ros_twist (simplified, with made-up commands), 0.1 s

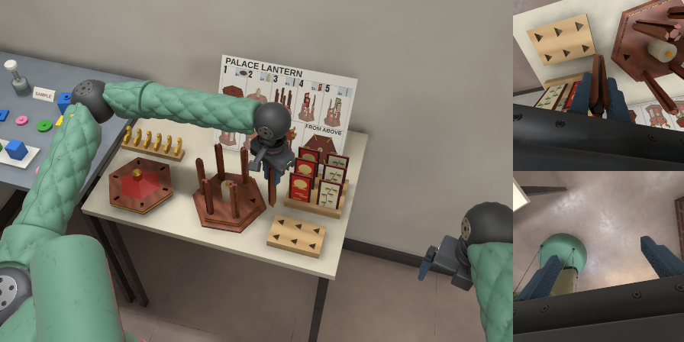R 510 -537 339, 0 0 -100, 0 -100 0, 110. L 672 -51 204, 0 -1 -100, 24 97 -1, 20. Base. Camera -48 -439 1236, 54 33 -78, 50 -87 -2

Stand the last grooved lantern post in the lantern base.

right_twist: {linear: {x: 0.000, y: 0.000, z: 0.000}, angular: {x: 0.00, y: 0.00, z: 0.00}}
right_gripper: {position: 0.110}
left_twist: {linear: {x: 0.043, y: 0.188, z: -0.046}, angular: {x: 0.03, y: -0.02, z: 0.07}}
left_gripper: {position: 0.000}
cmd_vel: {linear: {x: 0.000, y: 0.000}, angular: {z: 0.00}}
